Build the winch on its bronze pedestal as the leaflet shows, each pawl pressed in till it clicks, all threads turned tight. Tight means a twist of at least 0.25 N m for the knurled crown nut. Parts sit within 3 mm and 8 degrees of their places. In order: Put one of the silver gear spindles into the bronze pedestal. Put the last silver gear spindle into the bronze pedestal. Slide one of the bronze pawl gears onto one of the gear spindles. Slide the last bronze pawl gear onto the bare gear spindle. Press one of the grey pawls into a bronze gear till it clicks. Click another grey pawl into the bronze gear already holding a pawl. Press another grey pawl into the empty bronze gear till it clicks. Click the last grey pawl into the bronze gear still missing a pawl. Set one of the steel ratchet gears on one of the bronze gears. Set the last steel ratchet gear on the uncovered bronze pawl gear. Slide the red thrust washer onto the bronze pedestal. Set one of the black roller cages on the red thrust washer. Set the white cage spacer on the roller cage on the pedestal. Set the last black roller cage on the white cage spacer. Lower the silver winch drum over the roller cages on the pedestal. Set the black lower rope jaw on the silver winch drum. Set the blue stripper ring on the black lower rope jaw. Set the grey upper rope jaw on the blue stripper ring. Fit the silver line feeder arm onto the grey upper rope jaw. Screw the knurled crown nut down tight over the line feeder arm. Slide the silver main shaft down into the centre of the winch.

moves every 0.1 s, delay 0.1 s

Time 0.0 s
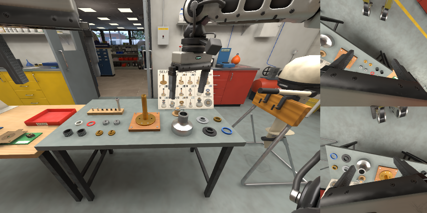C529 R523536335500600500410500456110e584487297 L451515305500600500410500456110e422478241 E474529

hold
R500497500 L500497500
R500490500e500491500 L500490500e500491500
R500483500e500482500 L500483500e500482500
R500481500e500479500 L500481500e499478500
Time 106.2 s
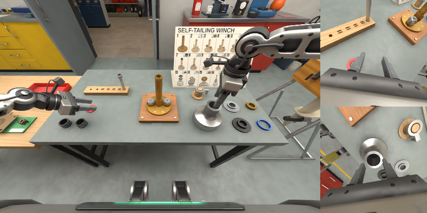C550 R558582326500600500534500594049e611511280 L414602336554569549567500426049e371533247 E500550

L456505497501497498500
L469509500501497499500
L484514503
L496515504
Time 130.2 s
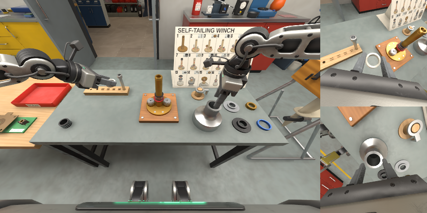C550 R558583326500600500534500594049e611511280 L450572346548567557576500435041e376524262 E500550

L548478501
L549479501
L551482501
L551485501e533483533
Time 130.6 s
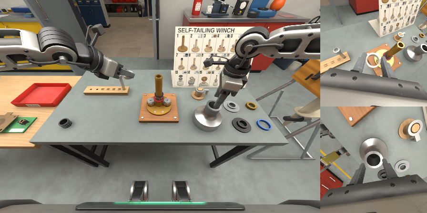C550 R558582326500600500534500594049e611511280 L471562347547567557576500435041e385517276 E500550

L550489500
L547492501
L538499501
L524507500
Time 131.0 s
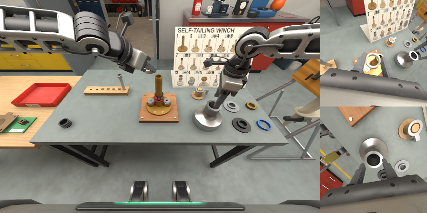C550 R558582326500600500534500594049e611511280 L493557347547567557577500436041e400511290 E500550

L511511500
L504510500
L501507500
L500505500
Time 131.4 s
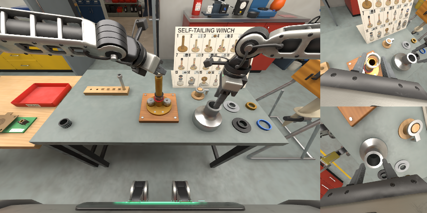C550 R558582326500600500534500594049e611511280 L500561348548567557577500436041e405513295 E500550

L499503500
hold
hold
hold
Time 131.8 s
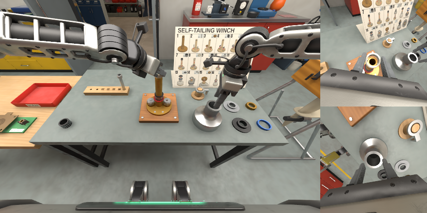C550 R558582326500600500534500594049e611511280 L499562348548567557576500436041e405514295 E500550

L500503499
L500507499e502500501
L500514500
L500519500
L500528500
